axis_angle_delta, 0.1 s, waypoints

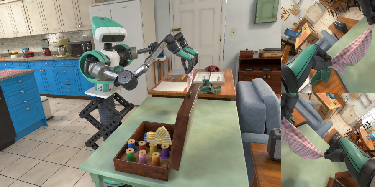R 637 -93 290, 1 -1 -100, 98 18 1, 0, tips 14 41 126, 21 50 125, 4 47 126, -13 47 122, -27 49 109. L 638 114 283, 1 -1 -100, -98 18 -2, 0, tips 15 -38 126, 22 -50 126, 4 -48 125, -12 -47 122, -27 -49 110. Base. Camera 812 -1269 564, -37 87 -32, 93 36 -9

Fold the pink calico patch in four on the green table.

right position: 1.5 0.5 -0.2; rotation: 0.18 0.86 0.49 1.0; thumb: 0.2 1.7 -0.6; index: -0.1 -0.8 -0.3; middle: 0.0 -0.3 -0.2; ring: 0.0 0.0 0.0; little: -0.1 0.0 0.0
left position: 1.5 0.6 -0.1; rotation: -0.05 0.72 -0.69 1.0; gripper: 0.0; thumb: 0.1 -1.6 -0.5; index: -0.2 1.0 -0.3; middle: 0.1 0.3 -0.1; ring: 0.0 0.0 0.0; little: 0.0 0.0 0.0
base: 0.0 0.0 0.0
